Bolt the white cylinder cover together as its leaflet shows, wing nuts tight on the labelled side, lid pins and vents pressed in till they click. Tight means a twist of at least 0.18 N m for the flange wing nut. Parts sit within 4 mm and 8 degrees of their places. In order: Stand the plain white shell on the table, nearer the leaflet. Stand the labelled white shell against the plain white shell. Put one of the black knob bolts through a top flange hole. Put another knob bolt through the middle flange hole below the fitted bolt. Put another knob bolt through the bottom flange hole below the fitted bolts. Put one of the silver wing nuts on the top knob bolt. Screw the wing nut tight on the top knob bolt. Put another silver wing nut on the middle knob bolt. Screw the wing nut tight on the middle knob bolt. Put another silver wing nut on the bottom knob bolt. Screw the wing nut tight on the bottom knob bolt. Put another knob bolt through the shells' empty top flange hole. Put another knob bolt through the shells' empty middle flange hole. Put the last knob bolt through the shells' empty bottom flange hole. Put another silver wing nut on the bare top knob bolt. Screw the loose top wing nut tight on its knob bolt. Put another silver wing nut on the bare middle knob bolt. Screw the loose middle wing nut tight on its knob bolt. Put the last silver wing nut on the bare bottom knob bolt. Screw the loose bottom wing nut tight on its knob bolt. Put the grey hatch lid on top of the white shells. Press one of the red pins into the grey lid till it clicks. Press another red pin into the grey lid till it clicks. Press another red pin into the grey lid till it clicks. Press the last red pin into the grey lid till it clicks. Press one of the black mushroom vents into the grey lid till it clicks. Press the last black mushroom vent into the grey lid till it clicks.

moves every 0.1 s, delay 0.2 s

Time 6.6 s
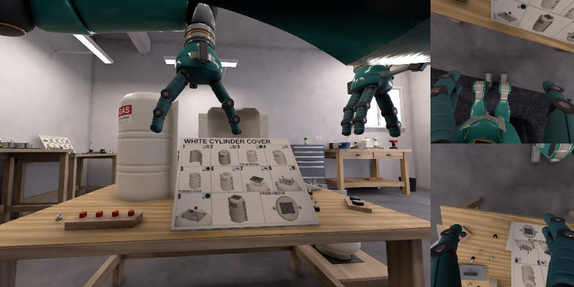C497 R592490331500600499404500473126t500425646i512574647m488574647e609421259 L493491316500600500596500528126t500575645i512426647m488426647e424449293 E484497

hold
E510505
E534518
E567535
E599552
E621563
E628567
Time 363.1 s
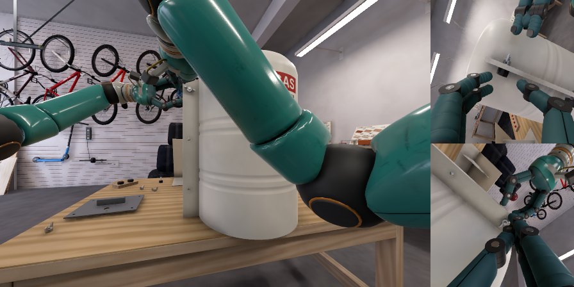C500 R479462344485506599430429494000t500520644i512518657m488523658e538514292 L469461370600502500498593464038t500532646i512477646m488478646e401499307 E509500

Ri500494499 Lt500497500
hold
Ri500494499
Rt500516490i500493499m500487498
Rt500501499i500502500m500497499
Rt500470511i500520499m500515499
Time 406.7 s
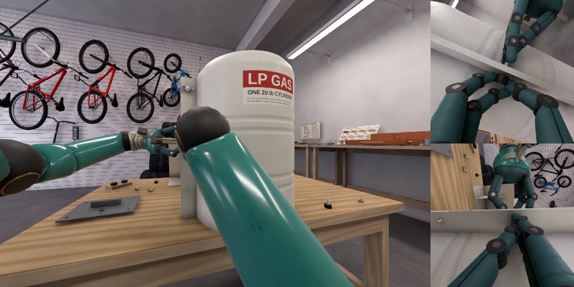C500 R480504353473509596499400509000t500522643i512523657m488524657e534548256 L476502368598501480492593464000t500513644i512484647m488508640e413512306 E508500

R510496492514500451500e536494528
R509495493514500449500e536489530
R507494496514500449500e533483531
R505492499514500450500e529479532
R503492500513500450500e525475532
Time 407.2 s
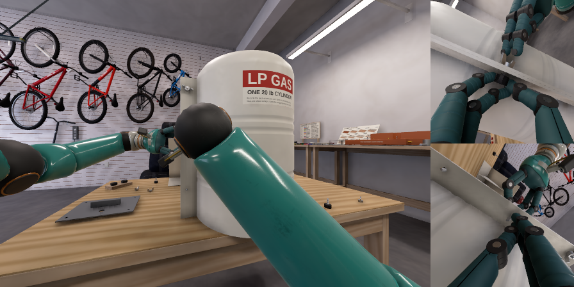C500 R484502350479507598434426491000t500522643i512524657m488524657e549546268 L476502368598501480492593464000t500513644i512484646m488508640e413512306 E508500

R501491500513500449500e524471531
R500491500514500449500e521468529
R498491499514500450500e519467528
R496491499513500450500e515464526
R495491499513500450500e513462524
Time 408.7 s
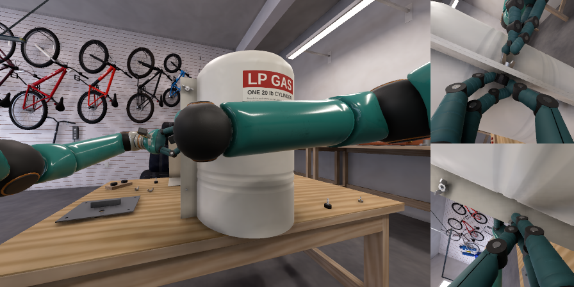C500 R479493348470491595540589521000t500522643i512524657m488524657e570490304 L476502368598501479492593464000t500513644i512484646m488508640e413512306 E508500

R498502504
R497504509499500503500
R500502510494500521500
R504499508489499541500
R507499505487499549500
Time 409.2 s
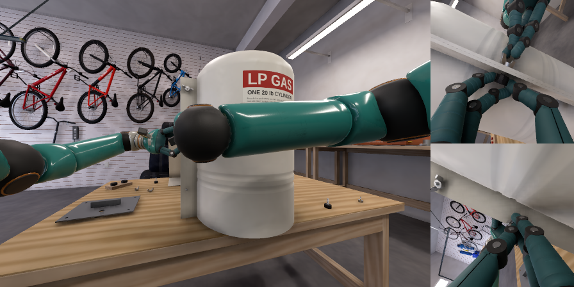C500 R478494350469492595540589521000t500522643i512524657m488524657e570490304 L476502368598501479492593464000t500513644i512484646m488508640e413512306 E508500

R508501502486500551500e497540487
R507503500487500550500e494539485
R507505500487500551500e492541482
R506506500486500551500e489540479
R505506500486500551500e486538477
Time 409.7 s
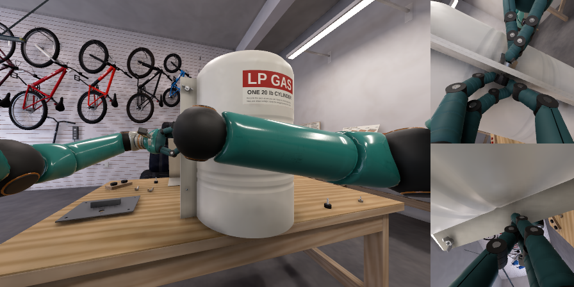C500 R482494353477492597455589497000t500522643i512523657m488524657e569511297 L476502368598501479492593464000t500513644i512484646m488508640e413512306 E508500

R504507500487500550500e484536476
R503508500487500551500e482534474
R501508499487500551500e479531472
R499508499487500550500e476528471
R498507500486500550500e474525471
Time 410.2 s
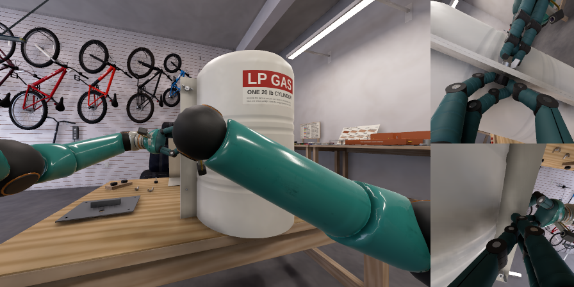C500 R485498353482499598402510482000t500522643i512523657m488524657e561532284 L476502368598501479492593463000t500513644i512484646m488508640e413512306 E508500

R497507500486500551500e472522469
R496506499487501551500e470518469
R495505499487501550500
R493504500486501551500
R493503500487500547500
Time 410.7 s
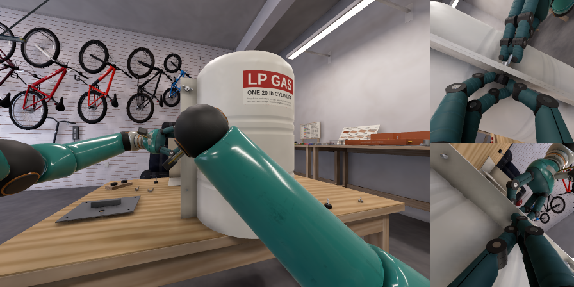C500 R483502353478507597438422492000t500522643i512523657m488524657e547545268 L476502368598501480492593463000t500513644i512484646m488508640e413512306 E508500

R495502500492500529500 L501500500501500500500
Lt500478490i500534481
R500500500
hold
hold
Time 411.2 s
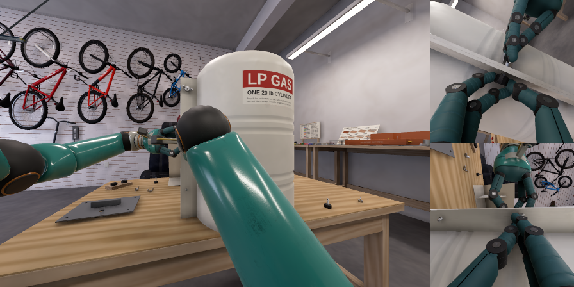C500 R481504353473510596498400509000t500522643i512522657m488524657e534548256 L476502368598501480492593464000t500513644i512484646m488508640e413512306 E508500

hold
hold
hold
hold
hold
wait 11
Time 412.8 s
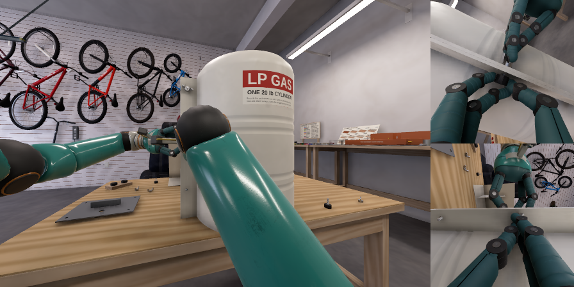C500 R480504353473510596497400509000t500522643i512522657m488524657e534548256 L476502368598501479492593464000t500513645i512484646m488508640e413512306 E508500

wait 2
R501499500501500497500
R504498497506500480500
R507498495511500462500
R509497494513500454500e535495527
R509496493513500452500e535491529
R507495496513500452500e531486529
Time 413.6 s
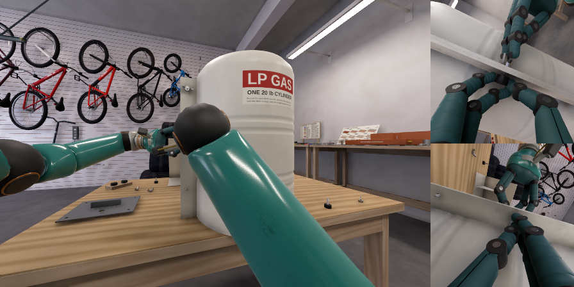C500 R482503351477508597459409498000t500522643i512523657m488524657e540548260 L476502368598501479492593464000t500513645i512484646m488508640e413512306 E508500

R505493499513500452500e529481531
R503492501513500452500
R502492501513500452500
R500492500512500452500
R499492500512500453500e519469528
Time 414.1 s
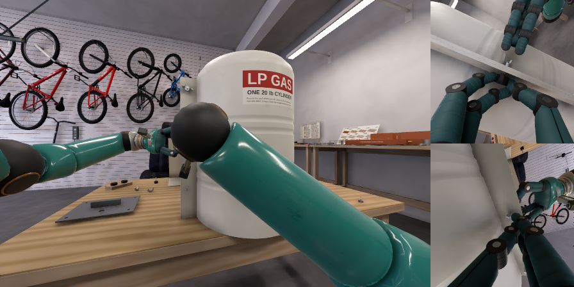C500 R485499350482501598404480482000t500522643i512523657m488524657e557540277 L476502368598501479492593464000t500513645i512484646m488508640e413512306 E508500

R497493500513500453500e517466527
R496493500513500452500e514465524
R495494499512500452500e511464522
R494495499512500452500e509462520
R493496500513500452500e507462518
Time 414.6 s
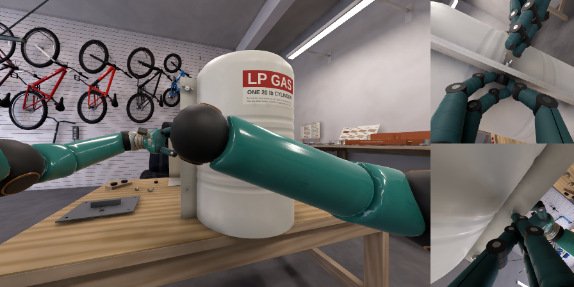C500 R484495349480493598428568490000t500522643i512523657m488524657e567522291 L476502368598501479492593464000t500513645i512484646m488508640e413512306 E508500

R493497500513500453500e504461516
R492499499513500452500e502459515
R492501499512501452500e500459513
R493502500512501452500e498460510
R494503501511500455500e497461508
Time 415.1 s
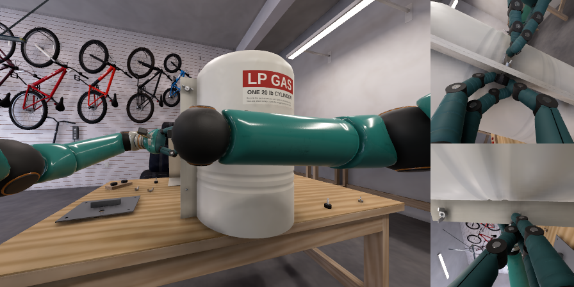C500 R479494349472490595511598514000t500522643i512523657m488524657e570501301 L476502368598501479492593464000t500513645i512484646m488508640e413512306 E508500

R495502504507500473500
R497500507501500494500
R500499508494500519500
R503498508489499539500
R506498505488499548500
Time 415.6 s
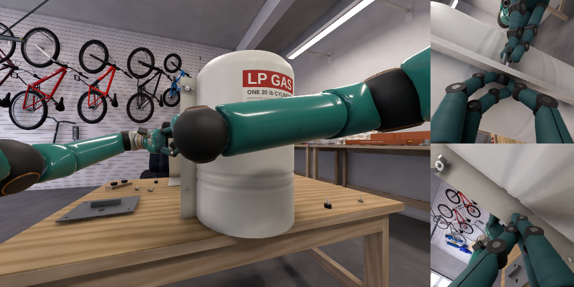C500 R477495351468492594554581525000t500522643i512523657m488524657e569486305 L476502368598501479492593464000t500513645i512484646m488508640e413512306 E508500

R507498502487500549500
R507501500487500549500e497539487
R507502500487500549500e495538485
R507504500487500549500e493539483
R506505499488500549500e491538481
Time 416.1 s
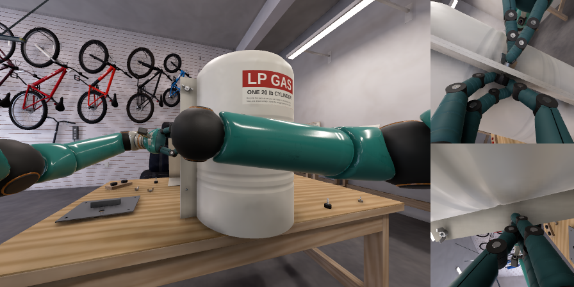C500 R480494353476491597469595501000t500522643i512523657m488524658e569506299 L476502368598501479492593464000t500513645i512484646m488508640e413512306 E508500

R505506499488500549500
R503506499487499549500
R502506499487499549500
R501507499488500549500
R500507499488500548500e479527474
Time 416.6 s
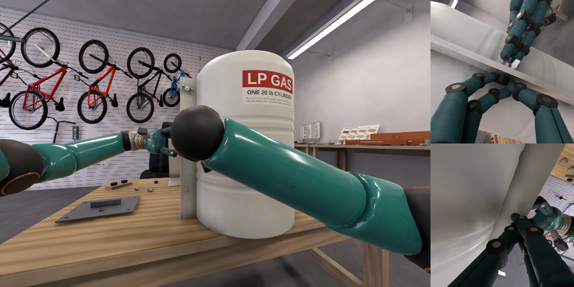C500 R484497353482498598406530483000t500522643i512523657m488524658e564527288 L476502368598501479492593464000t500513645i512484646m488508640e413512306 E508500

R499507499488500549500e478524473
R497506499488500548500e475522472
R496506499487500549500e473520470
R495505499487500549500
R494504499487500549500
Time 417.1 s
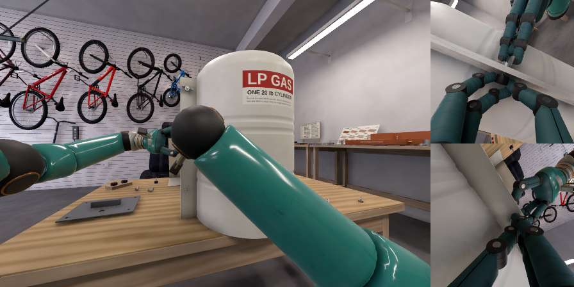C500 R483502353480505598421440488000t500522643i512523657m488524657e552542274 L476502368598501479492593464000t500513645i512484646m488508640e413512306 E508500

R494504499487500548500
R494503500488500545500
R497501500493501528500
R500501501498501509500
hold
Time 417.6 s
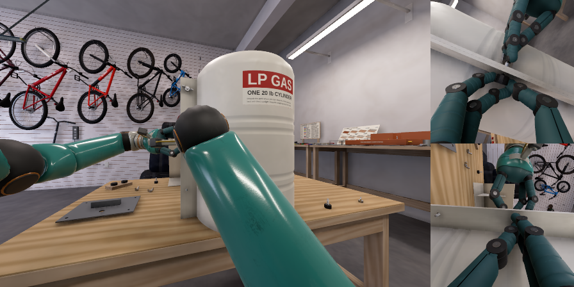C500 R480504353473509596495400508000t500522643i512523657m488524657e534548257 L476502368598501480492593464000t500513645i512484646m488508640e413512306 E508500

hold
hold
R505499497506500479500e519500515
R510498494511500457500
R511497493513500450500
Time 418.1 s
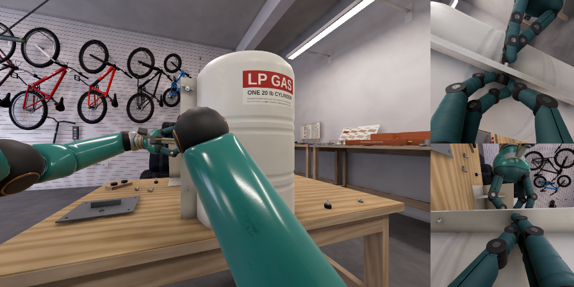C500 R480504353474509596495400508000t500522643i512523657m488524657e533548255 L476502368598501480492593464000t500513645i512484646m488508640e413512306 E508500

R509495494513500451500
R507494496513500450500t500513491
R504493499513500450500e531480532
R503492500513500451500e529476533
R502492500513500451500e526474531
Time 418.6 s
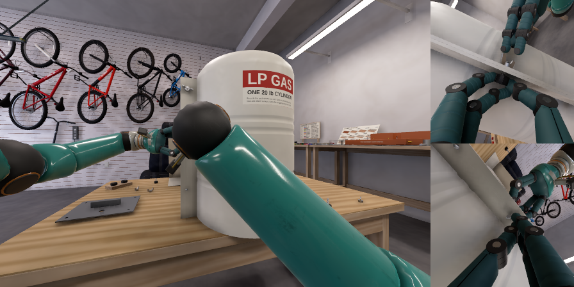C500 R485501350481505598416447486000t500522643i512523657m488524657e550545270 L476502368598501480492593464000t500513645i512484646m488508640e413512306 E508500

R499492500513500451500e522472529
R498492500513500451500e519469528
R497493500513500450500e517466526
R495493500513500451500e514464524
R494494500513500451500e511462522
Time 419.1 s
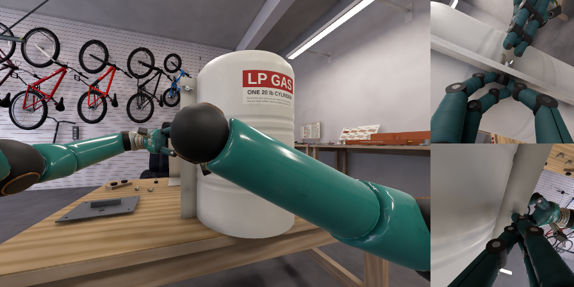C500 R485496349481496598410541485000t500522643i512523657m488524657e564529287 L476502368598501479492593464000t500513645i512484646m488508640e413512306 E508500

R494495500513500451500e509461520
R493496500513500451500e507460518
R492498499513501451500e504459517
R492500499513501451500
R493501500511500454500
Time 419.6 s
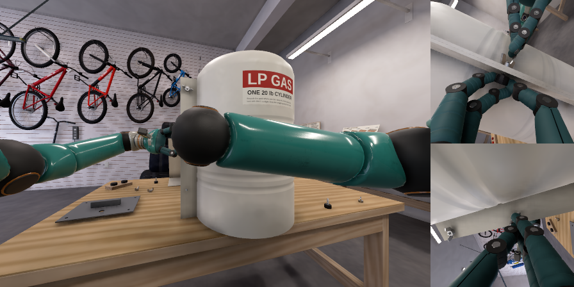C500 R481494349475490596481598506000t500522643i512523657m488524657e570509298 L476502368598501479492593464000t500513645i512484646m488508640e413512306 E508500

R495501504507500471500
R496500507501500493500
R500500508494500520500
R504499508489499540500
R507500505487499549500e498538488
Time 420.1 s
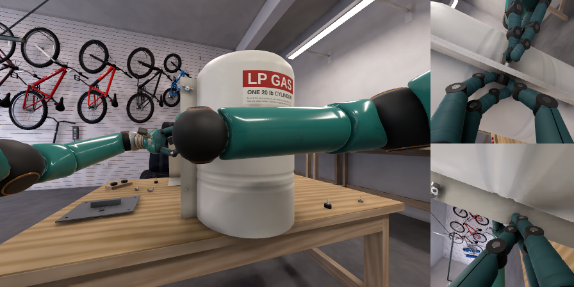C500 R478494351471491595529594518000t500522643i512523657m488524657e570494303 L476502368598501479492593464000t500513645i512484646m488508640e413512306 E508500

R507502502487500550500
R506503501487500550500
R506504500487499550500
R505506499487499550500
R504507499487500551500e486536477
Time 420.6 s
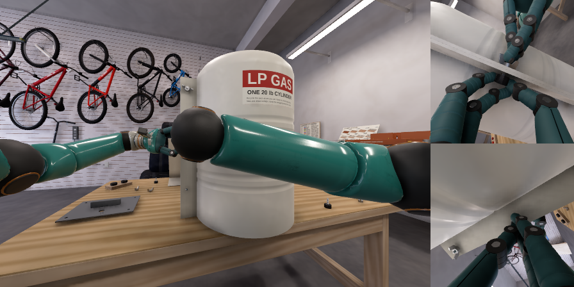C500 R482495353479492597443582494000t500522643i512522657m488524657e568514296 L476502368598501479492593464000t500513645i512484646m488508640e413512306 E508500

R502507499486500551500e483533476
R501507499487499551500e481532474
R500507498487500551500e479530472
R499507498487500551500
R497507499487500550500
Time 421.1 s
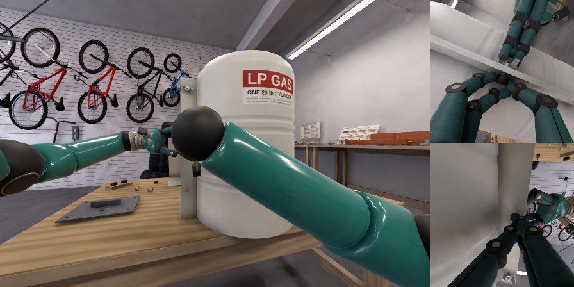C500 R484499354482500598402497482000t500522643i512522657m488524657e560533283 L476502368598501479492593464000t500513645i512484646m488508640e413512306 E508500

R496506499487500550500
R495505499487500550500
R494504499487500549500e471513470
R494503499487500550500e469509471
R494503500488500547500e469506472
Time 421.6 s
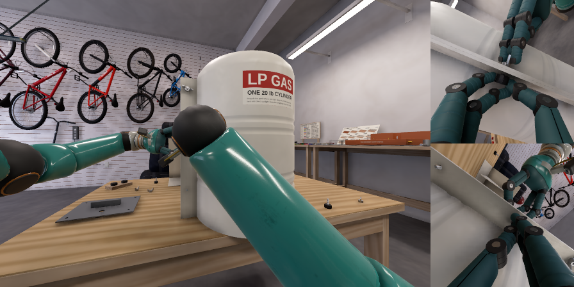C500 R482503353478508597447415495000t500522643i512522657m488524657e545546267 L476502368598501480492593464000t500513645i512484646m488508640e413512306 E508500

R496502500493501529500e480502482
Re493500494
R501500501499500501500
hold
hold
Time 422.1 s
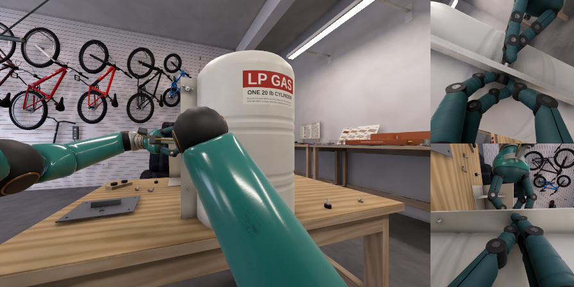C500 R480503353473509596499400509000t500522643i512523657m488524657e533548255 L476502368598501480492593464000t500513645i512484646m488508640e413512306 E508500

R506499498506500479500
R510498495511500459500
R511497493513500452500
R509496493513500452500
R507495496513500453500e533487529
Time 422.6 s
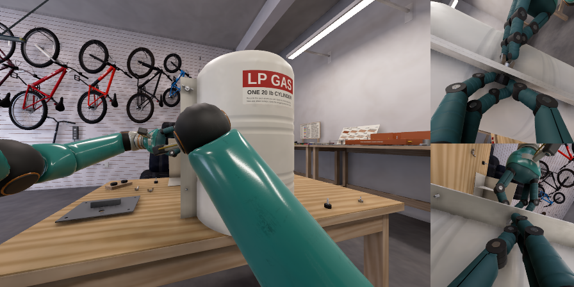C500 R483503351477508597461408498000t500522643i512523657m488524657e539548260 L476502368598501480492593464000t500513645i512484646m488508640e413512306 E508500

R505494499513500453500e531482532
R503493500512500453500
R502492500512500453500
R500492500513500452500
R499492500512500453500e520470528
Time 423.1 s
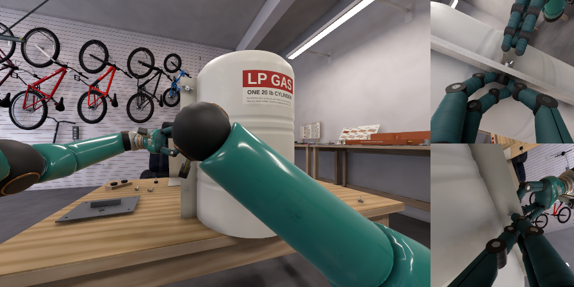C500 R485499350482502598404477483000t500522643i512523657m488524657e556540276 L476502368598501480492593464000t500513645i512484646m488508640e413512306 E508500

R497492500512500453500e518466527
R496493500512500453500e516466524
R495494500512500453500e513465522
R494495500513500453500e511464521
R493496500513500453500e509462519
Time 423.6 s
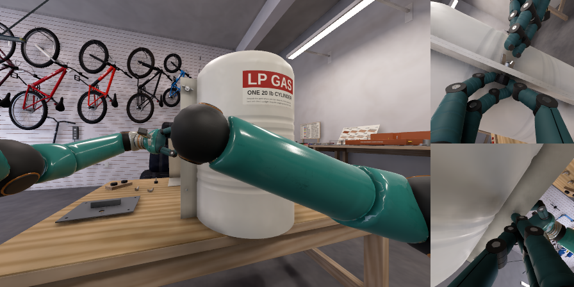C500 R484496349480494598425565489000t500522643i512523657m488524657e566524290 L476502368598501480492593464000t500513645i512484646m488508640e413512306 E508500

R493498499512500452500
R493498499512500452500
R493500499512500453500
R493502500512500453500
R493502501512500456500e497460510
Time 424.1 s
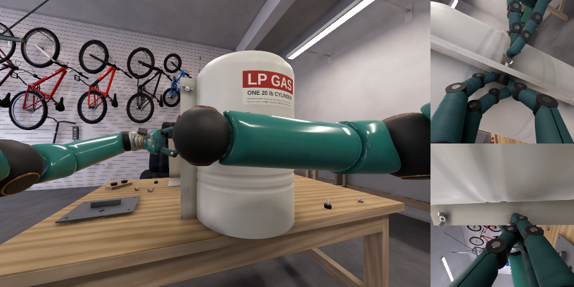C500 R480494349472490596506599512000t500522643i512523657m488524657e571503300 L476502368598501480492593464000t500513645i512484646m488508640e413512306 E508500

R495501504507500472500
R497500507501500494500
R500499508495500519500
R503498508489500538500
R506498505487500546500
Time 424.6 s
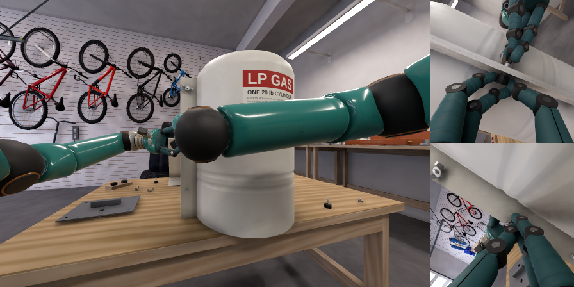C500 R477494351468492594548584524000t500522643i512523657m488524657e570488304 L476502368598501480492593464000t500513645i512484646m488508640e413512306 E508500

R507499502487500549500 Lt500477488i500533482m500508495
R507501501488500548500e497538486
R507503500488500548500e495537485
R506504499488500548500e493537483
R505505499488499548500
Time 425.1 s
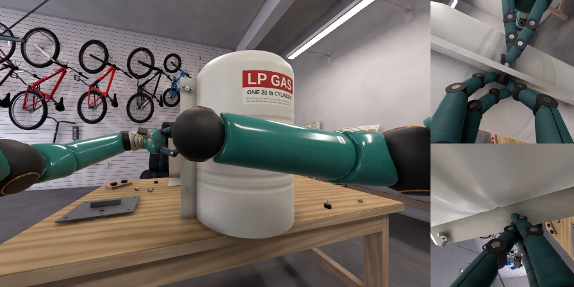C500 R481494353477491597465594500000t500522643i512522657m488525658e569508299 L476502368598501480492593464000t500513645i512484646m488508640e413512306 E508500

R504505499488499548500
R503506499487500547500
R502507499487500547500
R501507498488500548500
R499507498488500548500e480526474
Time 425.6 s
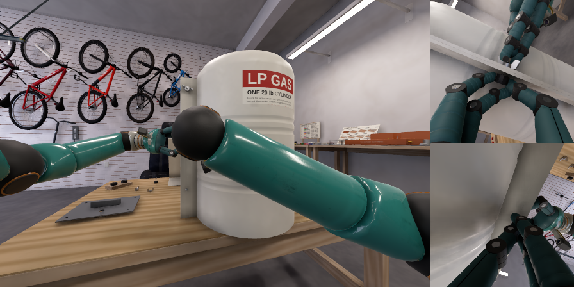C500 R484497354482498598405527483000t500522643i512522657m488525658e563528287 L476502368598501479492593464000t500513645i512484646m488508640e413512306 E508500

R498506499488500548500
R497506499488500548500
R496506499488500548500
R495505499488500547500
R495504499487500547500
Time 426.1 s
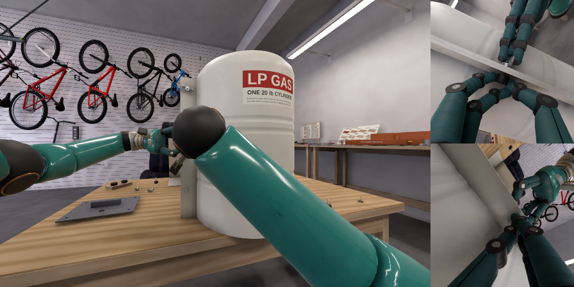C500 R484502354480506598422438488000t500522643i512522657m488524658e551542272 L476502368598501480492593464000t500513645i512484646m488508640e413512306 E508500

R494503500487500547500e471508473
R494502500489500544500e477504479
R497501500493501527500e489502489
hold
R501500501500500501500
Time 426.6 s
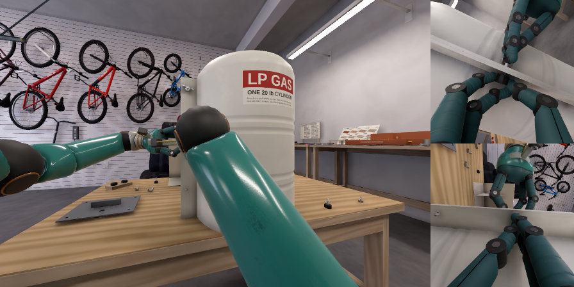C500 R480503353473509596495400508000t500522643i512522657m488524657e535548257 L476502368598501480492593464000t500513645i512484646m488508640e413512306 E508500

hold
hold
hold
R506500498506500477500
R511498495512500454500
R511496493515500446500
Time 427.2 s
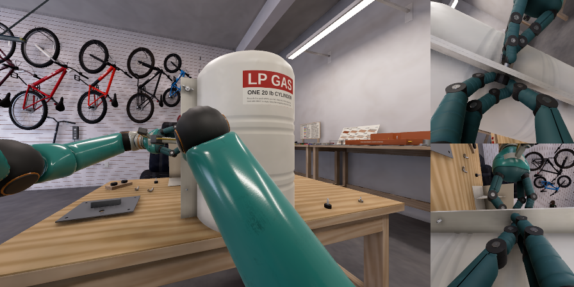C500 R480503353473509596499400509000t500522643i512522657m488524657e534548257 L476502368598501480492593464000t500513645i512484646m488508640e413512306 E508500

R509495493515500447500
R507494496514500447500e534482533
R505492499514500448500e531476535
R503491500514500447500e528473534
R500492500514500448500e523470531
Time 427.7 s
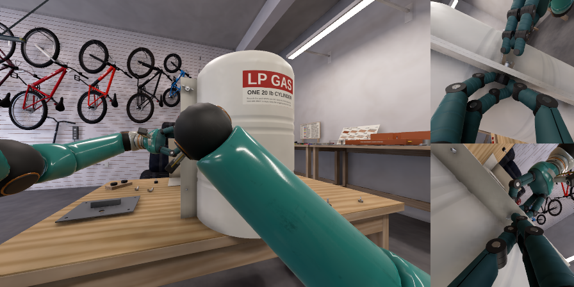C500 R485501350480505598419443486000t500522643i512523657m488524657e553543272 L476502368598501480492593464000t500513645i512484646m488508640e413512306 E508500

R498491500514500448500e521467530
R497492500514500448500e518464528
R496492500514500448500e515462526
R495493500514500447500e513460524
R493495499514501447500e509458522 Lt500480490i500532483m500506496
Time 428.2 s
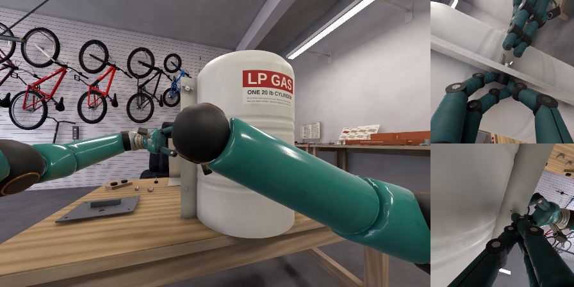C500 R485496350481495598411542485000t500522643i512523657m488524657e566526289 L476502368598501480492593464000t500513645i512484646m488508640e413512306 E508500

R492496499514501447500 Lt500477489i500533482m500508495
R492498500513500447500
R492500500513500448500 Lt500480490i500531483m500506496
R492501499514500448500e499454512 Lt500477489i500533482m500508495
R493502500513500451500
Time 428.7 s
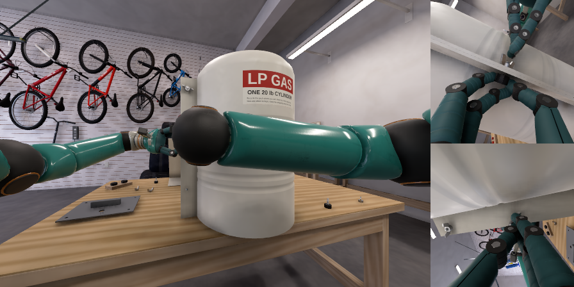C500 R481494349474490596490599507000t500522643i512523657m488524657e571503300 L476502368598501480492593464000t500513645i512484646m488508640e413512306 E508500

R495501504508500469500
R497501507501500493500
R500499508493500521500
R503497507488500543500
R507498505486500552500
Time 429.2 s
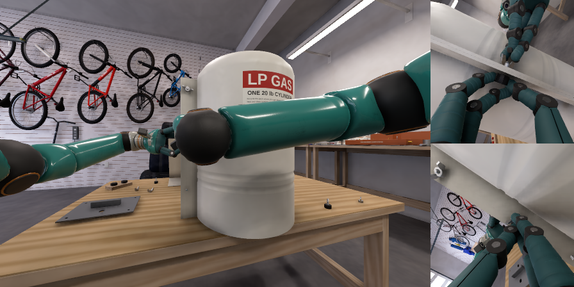C500 R477495351468492594552582525000t500522643i512523657m488524657e569487304 L476502368598501480492593464000t500513645i512484646m488509640e413512306 E508500

R508500502486500553500e499542488
R508502501486500552500
R507504500487500553500
R506505500487500553500
R505507499486499553500e488539478
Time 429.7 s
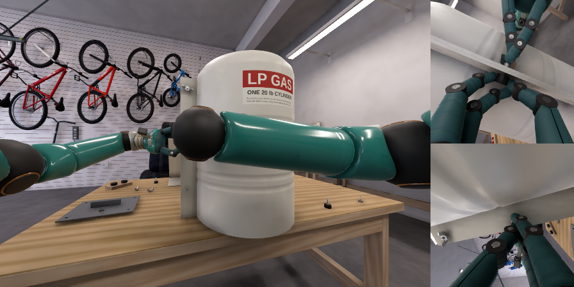C500 R481494353477492597464593499000t500522643i512522657m488524657e569509298 L476502368598501480492593464000t500513645i512484646m488509640e413512306 E508500

R504508499486499554500e486537476
R502508498486500554500e482536473
R501508498486500553500e478534472
R499508498486499553500e476532470
R497508499486499554500e473528469
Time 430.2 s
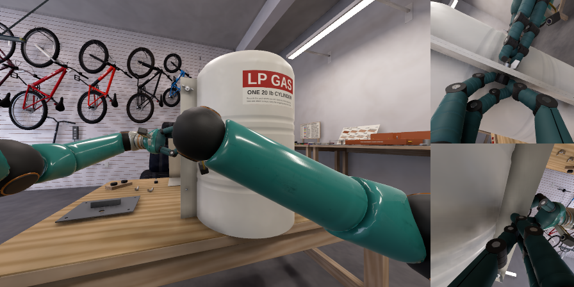C500 R485498354482499598403517483000t500522643i512522657m488524658e562530286 L476502368598501480492593464000t500513645i512484646m488509640e413512306 E508500

R496507499486500553500e471524468
R495506499486500553500e468520467
R493505499486501554500e467516466
R493503499486501553500
R493502500487500549500
